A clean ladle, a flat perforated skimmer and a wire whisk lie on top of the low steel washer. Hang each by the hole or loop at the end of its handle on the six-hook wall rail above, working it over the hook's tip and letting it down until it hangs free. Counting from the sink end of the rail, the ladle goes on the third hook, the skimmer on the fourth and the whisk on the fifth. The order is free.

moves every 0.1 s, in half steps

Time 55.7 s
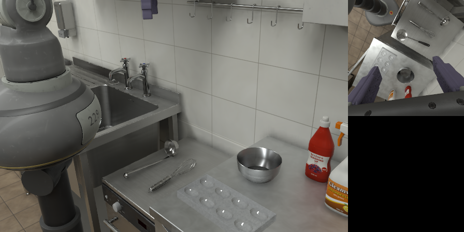C525 R480540521500600500510500600094e429433474

R500500500500500500460
R497512497500498500460
R492530493500492500460
R488554493498478499500
R491572496496462499460
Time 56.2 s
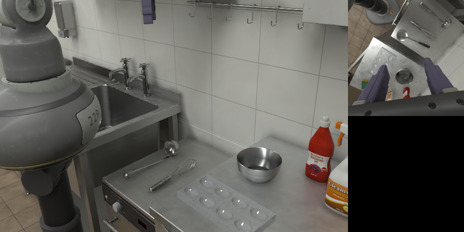C525 R479545520500600499503501600054e430433475

R495578502496444499480
R500574506494432498500
R503568510494424498500
R503562510494422498500
R505562510494420498500
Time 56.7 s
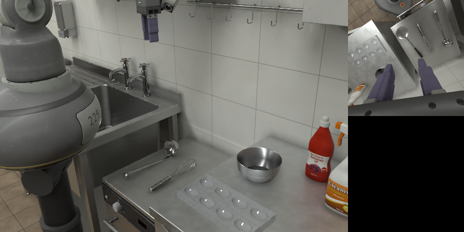C525 R479560522502600496456505590044e438438482

R506560513495420496500
R508560514497420497500
R509558516498420495500
R509558516498420495500
R509558516498420493500
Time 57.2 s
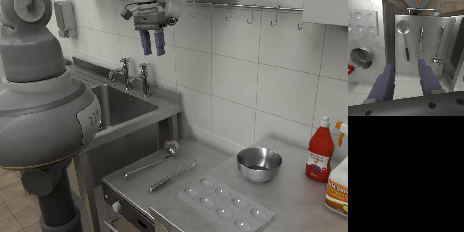C525 R480572525508600496415509551044e447443489

R509558516498420493500
R511558517500422494500
R510558519500422494500
R510558519500422494500
R509558521500420494500
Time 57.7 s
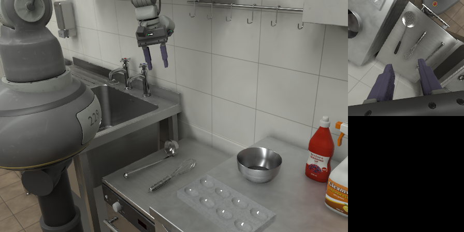C525 R483584529513599501401513498044e453450495

R509558521502420494500
R509558521502420494500
R509558521504420495500
R507558522504420495500
R507558522504422495500
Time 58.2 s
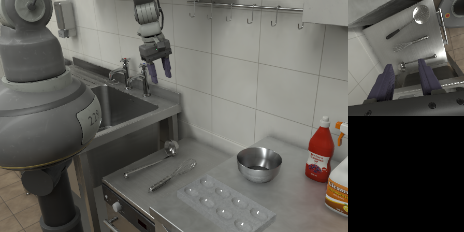C525 R484595533514599509415517450044e459458501

R505558521506422496500
R505558521506422496500
R505558521506420496500
R505558521505420498500
R505558521507420498500
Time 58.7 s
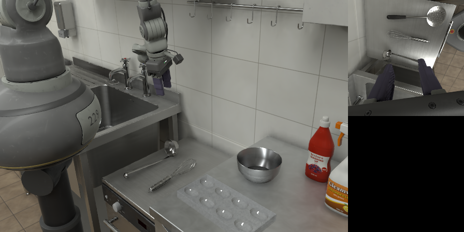C525 R485609538507598520461521411044e465469508

R504558519507422498500e550558498
R504556519507422498500e533560515
R501556520506420500500e521560525
R501556520506420500500e513564533
R499558519506420502500
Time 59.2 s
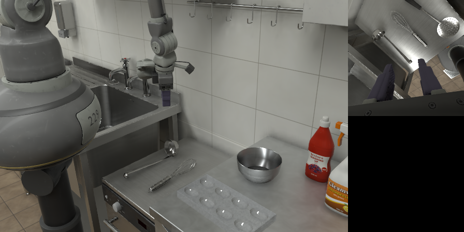C525 R486619541496597525509525404044e472481511

R500560517506420502500
R498562516506420502500
R495568518506426502500
R495574518505432504500
R494574517503448503500
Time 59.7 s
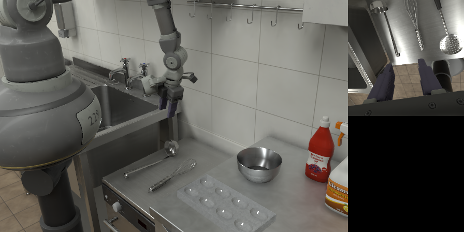C525 R486634545479595522560530426044e473496518

R492568516502466501500
R493548512502482501500
R495528507
R499510502
hold
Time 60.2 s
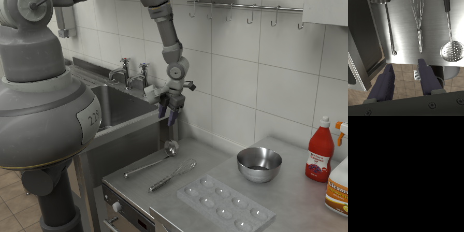C525 R485642547476595520568531434044e473507521

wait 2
R500502500
R500510500e497508501
R500522500e497522501
R498536499e497536501
R498550499e500550500
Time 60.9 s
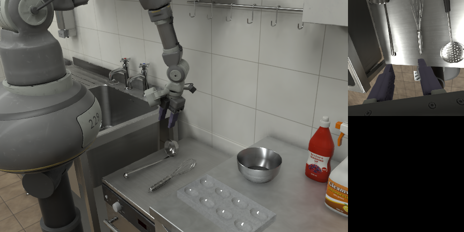C525 R485645547476595520568531433044e473510521

R500562500e503562499
R500570500e502568501
R500560500e503560499
R498554499e500554500
R498554499e500554500
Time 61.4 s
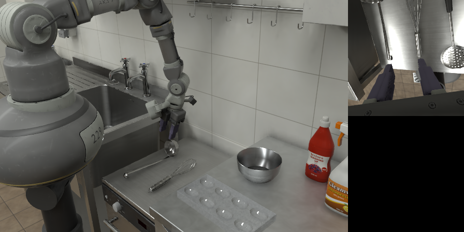C525 R485658547476595520568531433044e473522521

R501554498e500554500
R500552500e500552500
R500550500e500550500
R500548500e500548500
R500544500e500544500
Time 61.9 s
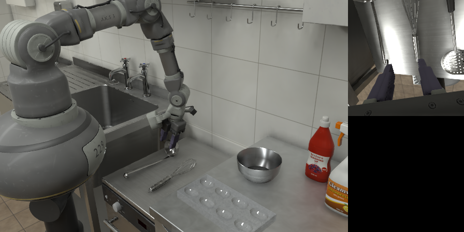C525 R485668547476595520568531433044e473533521

R500540500e501540498
R500544500e501544498
R498548499e497548501
R498554499e498554499
R500556500e500556500
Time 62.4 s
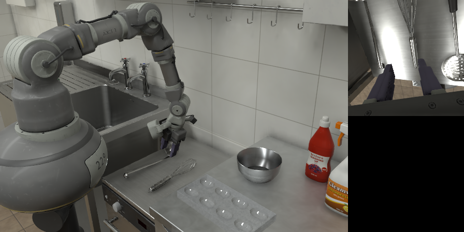C525 R485678547476595520568531433044e473543521

R501554498e500554500
R501550498e500550500
R500548500e500548500
R498544499e500544500
R500540500e498540499
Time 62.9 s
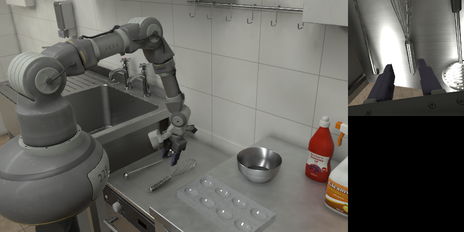C525 R485688547476595520568531433044e473553521

R500528500e498530499
R500516500e498518499
Re497508501
hold
hold
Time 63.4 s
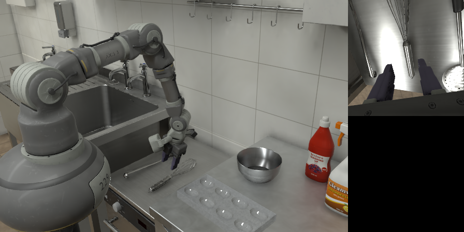C525 R485692547476595520568531433044e473557521

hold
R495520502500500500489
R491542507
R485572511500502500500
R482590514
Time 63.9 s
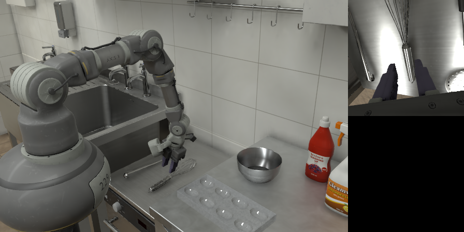C525 R483699548476595520567531433033e473562522

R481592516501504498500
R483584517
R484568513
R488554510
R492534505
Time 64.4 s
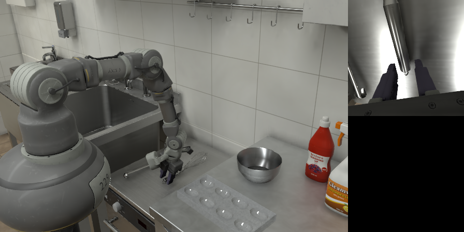C525 R480714551477595521567531432033e472578523

R497516503
hold
hold
R513498518
R525496535
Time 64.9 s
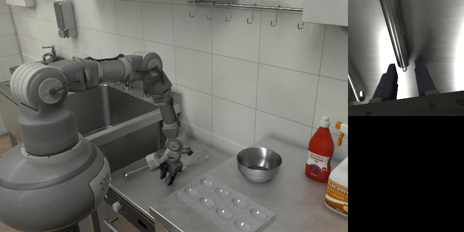C525 R481716553477595521567531432033e471580523

R546494554
R559494563
R566496563
R565498561
R553502552500500500500
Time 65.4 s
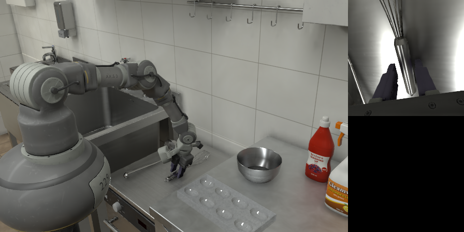C525 R493715565477595520567531432033e466588526

R541506539
R525506524
hold
hold
hold
hold
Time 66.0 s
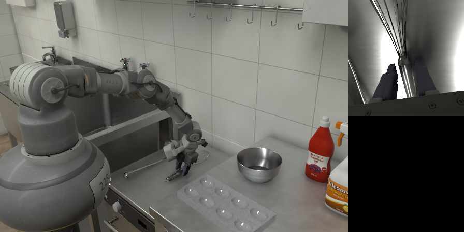C525 R497716569477595521567531432033e465596524

R500500500500500500467
hold
hold
hold
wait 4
R501476498
